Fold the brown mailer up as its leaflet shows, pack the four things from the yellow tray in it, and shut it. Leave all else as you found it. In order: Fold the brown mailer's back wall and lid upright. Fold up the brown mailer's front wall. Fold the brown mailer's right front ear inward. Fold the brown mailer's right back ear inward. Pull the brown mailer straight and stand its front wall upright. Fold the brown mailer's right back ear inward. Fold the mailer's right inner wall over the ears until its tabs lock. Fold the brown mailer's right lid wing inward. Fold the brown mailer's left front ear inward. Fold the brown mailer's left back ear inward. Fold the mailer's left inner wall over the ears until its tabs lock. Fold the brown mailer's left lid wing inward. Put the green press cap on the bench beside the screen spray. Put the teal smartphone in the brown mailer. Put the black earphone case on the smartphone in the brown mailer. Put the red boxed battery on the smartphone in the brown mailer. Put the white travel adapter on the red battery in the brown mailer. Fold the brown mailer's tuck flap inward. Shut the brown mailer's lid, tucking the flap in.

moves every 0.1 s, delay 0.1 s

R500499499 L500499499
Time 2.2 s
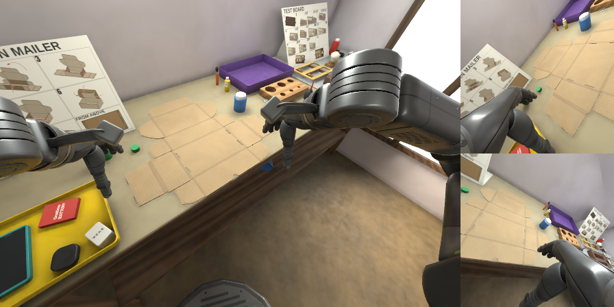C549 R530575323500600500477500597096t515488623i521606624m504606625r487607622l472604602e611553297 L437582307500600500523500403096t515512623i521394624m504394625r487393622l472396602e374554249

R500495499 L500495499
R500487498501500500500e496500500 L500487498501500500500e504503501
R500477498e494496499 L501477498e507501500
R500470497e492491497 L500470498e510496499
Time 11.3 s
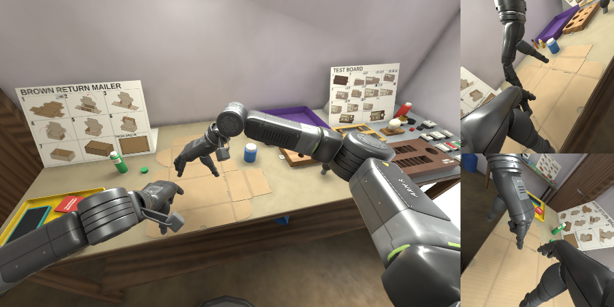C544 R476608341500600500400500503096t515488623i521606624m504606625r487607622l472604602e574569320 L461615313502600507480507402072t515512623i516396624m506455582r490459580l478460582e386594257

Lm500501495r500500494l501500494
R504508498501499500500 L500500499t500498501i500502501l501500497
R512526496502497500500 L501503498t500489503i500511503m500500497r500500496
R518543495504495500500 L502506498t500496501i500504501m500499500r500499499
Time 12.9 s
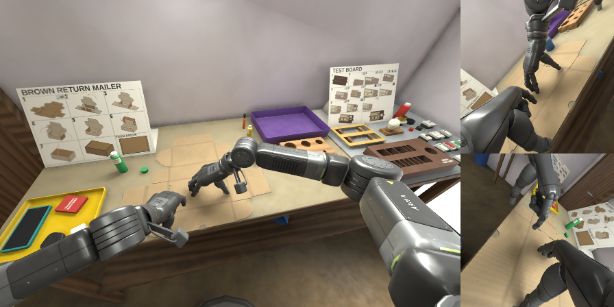C543 R483632339497600508400497494096t514487623i521606624m504605624r487607622l472604602e582581315 L463625311502599510478510403051t515498624i515409625m506456575r490460566l479461560e385599252

Rm500502502 L501507499t500494493i500505493
L501508499i500504492
Rt502502501 L501508498501500500500t500497494i500504493
Rm499503502 L501508497t500495491i500504493
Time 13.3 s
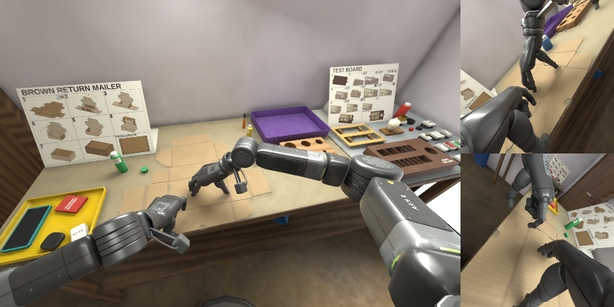C543 R484632339496600508400497494096t515487623i521606624m504606625r487607622l472604602e582581315 L463628311502599511478511403041t516492618i515416617m506456575r490460566l479461560e385600251

L501507497501501500500t500495492i501504494
L500506498t500495495i500502499
Rt502502501 Lt500493500i501507498m500500498r500500498l500500498
L499501501t500500499i500500499m500500499r499500500l501500500
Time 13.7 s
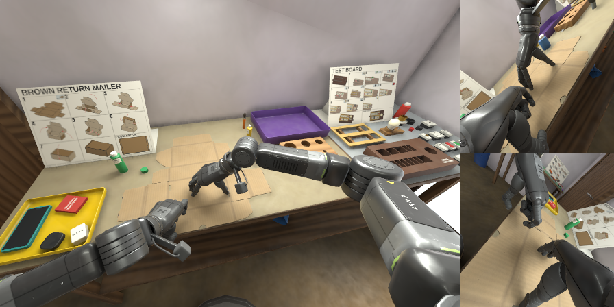C543 R484632339496600508400496494096t515488623i521606624m504606626r487607622l472604602e582581315 L464631309502599512477512403032t516486610i516421610m506456575r490460566l479461560e385602249

Lt499499501i500502499r499500500
Lt500495499i500505499m500500498r500500498l500500499
Rm499504501 Lt500490498i501509497m500500497l500500497
Rm499504500 Lt501492498m500500497r500500497
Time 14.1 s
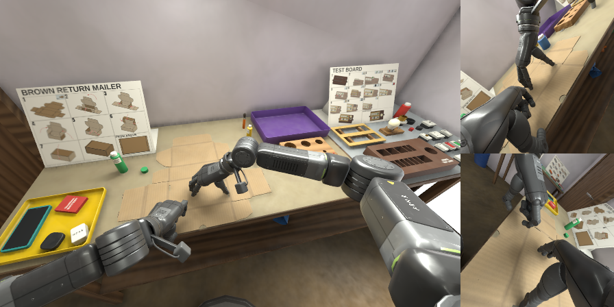C543 R484632339496600508400496494096t515488623i521606624m504606626r487607622l472604602e582581315 L464631309502599512477512403028t515483610i516424609m506456573r490460565l479461559e385602248

L499500502t500506498i499493500m500500503r500500502l500500502
L499500503r500500502l500500502
Rt503502501
Lm500500501r500500501l500500501
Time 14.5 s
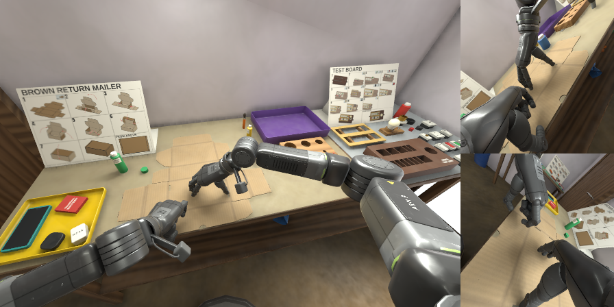C543 R484632339496600508400497494096t515488623i521606624m504606625r487607622l472604602e582581315 L464631309502599512477512403027t515482608i516424608m506457574r490460565l478461559e385602248

Lr500500501
Rm499504501
hold
L498505501l501500500
L497511501
L497513501
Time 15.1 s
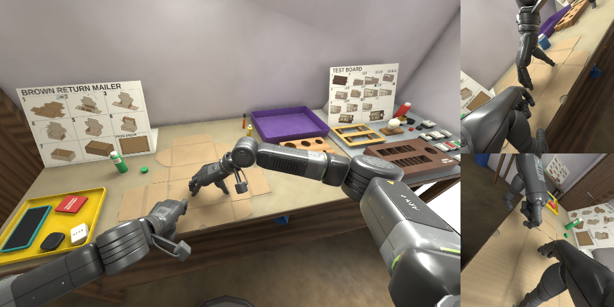C543 R484632339496600508400497493096t515488623i521606624m504606625r487607622l472604602e582581315 L463632310502599512477512403031t515485607i516421608m506456575r490460566l479461559e385602247

Rm499505500 L498510502
L499506503500500499500
L499503504
L498501505
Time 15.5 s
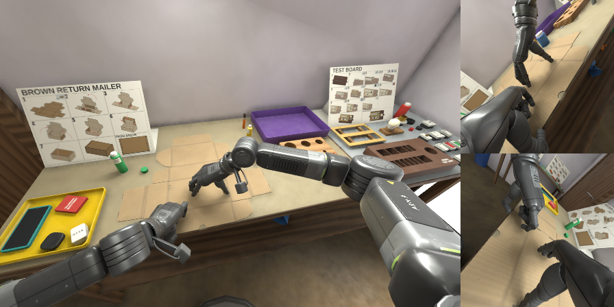C543 R484632339496600508400497493096t515488623i521606624m504606625r487607622l472604602e582581315 L463635310503599512477512404031t515485607i516421608m506456575r490460566l479461559e385603246

L498499506
L498497505t500499500
L499495503
L500495500
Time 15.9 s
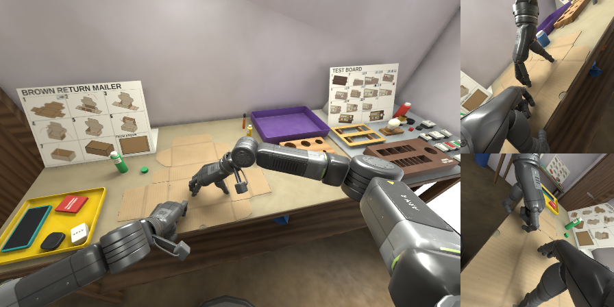C543 R484632340496600508400497494096t515488623i521606624m504606625r487607622l472604602e582581316 L463635311503599512477512403033t517487608i516421608m506456575r490460566l479461559e385602247

L501498497
Rt503502501 L500502497t499498499
L500505499
L499504504t499500500
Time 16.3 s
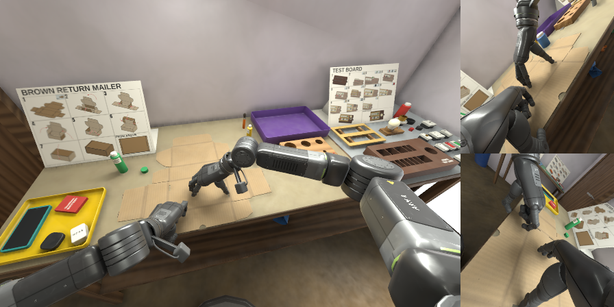C543 R484632339496600508400497493096t515488623i521606624m504606625r487607622l472604602e582581315 L463634310503599512477513404031t516485608i516421608m506456575r490460566l479461559e385603246

L498502508t500501500
L498498507
Rt504501500m500505500 L498496505e499495504
L499493504
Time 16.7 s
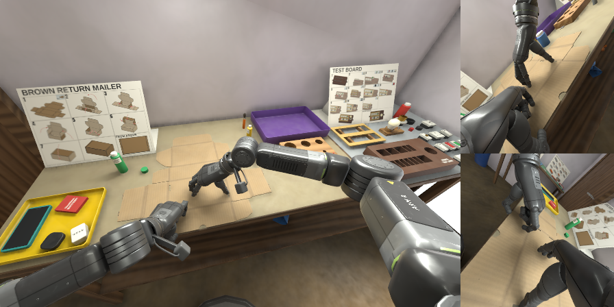C543 R484632340497600508400497494096t515488623i521606624m504606625r487607622l472604602e582581316 L463635311503599512477512403033t517487608i516421608m506456575r490460566l479461559e385603247

L498490504t498498499
Rm500505501 L498488505t498497499
R501514499 L498487506t498496499
L498485509t498497499
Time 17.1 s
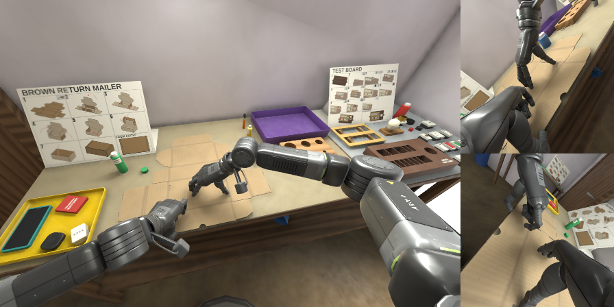C543 R484632340496600508400497494096t515488623i521606624m504606625r487607622l472604602e582581315 L463632311503599512477512403033t517487608i516421608m506456575r490460566l479461559e385601248

Rt504500500m499505501 L498485509t500499500
Rt503499499 L496484513t500501500
Rt503497499 L495483517
Rt503496498 L494483523
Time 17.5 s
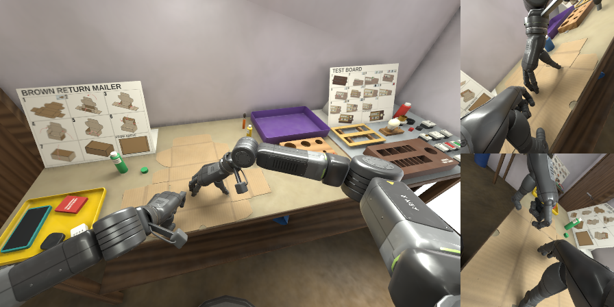C543 R484632340496600508400496493096t516488622i521606624m505606626r487607622l472604602e582581315 L462627315503599512477512403030t515484607i516421608m506456575r490460566l479461559e385599251

Rt503495498m498506500 L494484527
Rt503496498 L492488532
L491491531
Rt503498500 L488485512499501500500e494486505
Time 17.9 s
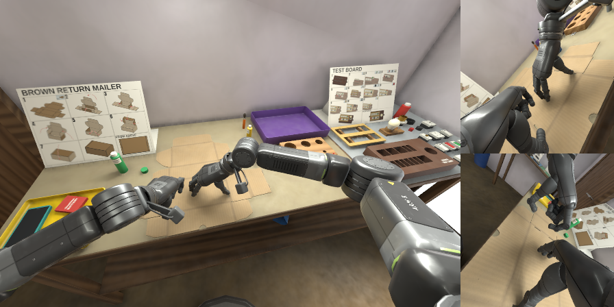C543 R484632339495600508400496493096t517485621i521606624m504606625r487607622l472604602e582581315 L459620326503599512477512403031t515485607i516421608m506456575r490460566l479461559e386595258

Rt501498500 L485475488498502501500
L479472479498504502500
Rt500500499m498506500 L474479487498506503500
Rt500500499 L471489509500509504500
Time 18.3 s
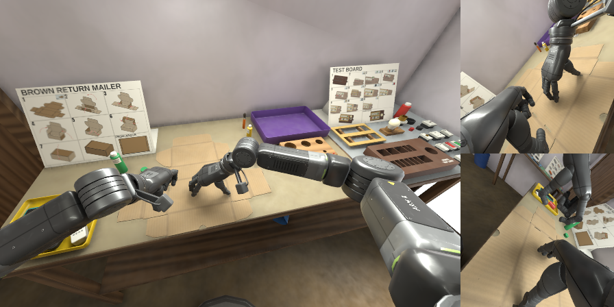C544 R484632339495600508400496493096t517484621i521606624m504606625r487607622l472604602e583581315 L455613323502599510474510404031t515485607i516421608m506456575r490460566l479461559e381589256

L473500528501510505500
Rt502499500 L475506544503511506500
Rt500498500 L477510551504511506500
L477511553505511506500
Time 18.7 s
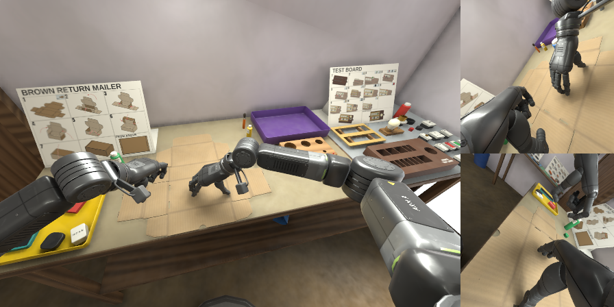C543 R484632339495600508400496494096t516485620i521606624m504606625r487607622l472604602e583581315 L444611331497599511462509408031t515485607i516421608m506456575r490460566l479461559e378584254

Rt499499499 L477511553506511506500
L477511553506511507500
Rt499500499m499506501 L477511554506511507500e513495521
L478511553506511507500
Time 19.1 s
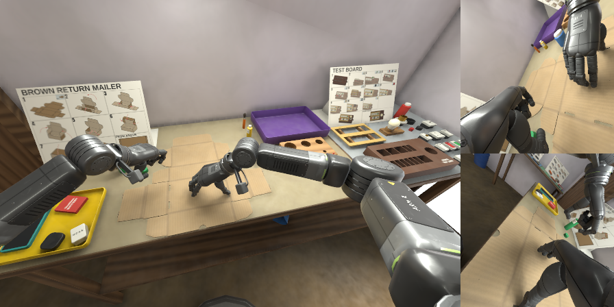C543 R484632339495600508400496494096t516484620i521606624m504606625r487607622l472604602e583581315 L435615351491598519448511416031t515485607i516421608m506456575r490460566l479461559e382584260

Rt498499500 L478512553506510506500
L481518551505509505500
L483523550504507504500
Rm499507500 L487530547
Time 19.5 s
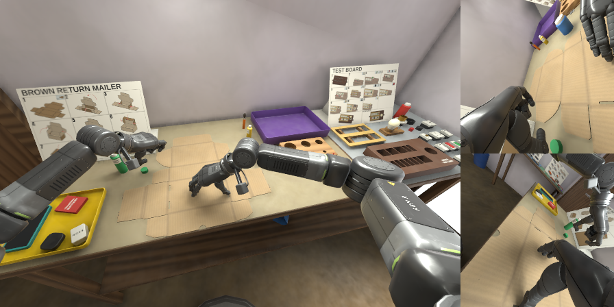C543 R484632339495600508400495494096t516484621i521606624m504606625r487607622l472604602e583581315 L426621374486595527435512425031t515485607i516421608m506456575r490460566l479461559e392583273

L490533544
Rt498500499 L495526530501500501500
L498513514
hold
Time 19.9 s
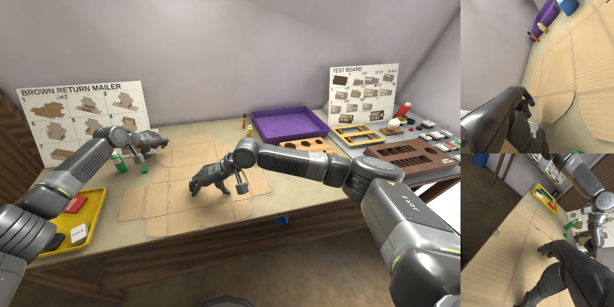C544 R484632339495600508400495494096t516484621i521606624m504606625r487607622l472604602e583581315 L423630387485595529433512427031t515485607i516421608m506456575r490460566l479461559e403583281

hold
Rt497499500
hold
hold
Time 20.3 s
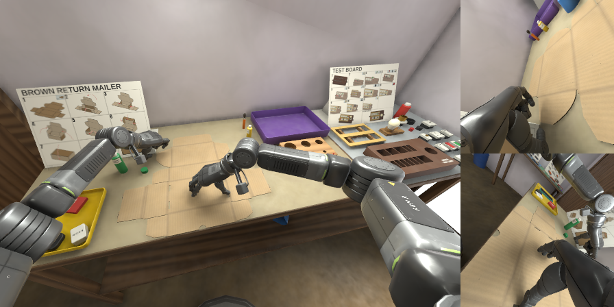C543 R484632339495600508400495494096t515485620i521606624m504607625r487607622l472604602e583581315 L423631388485594529433512427031t515485607i516421608m506456575r490460566l479461559e404584282

L499502500
hold
hold
hold
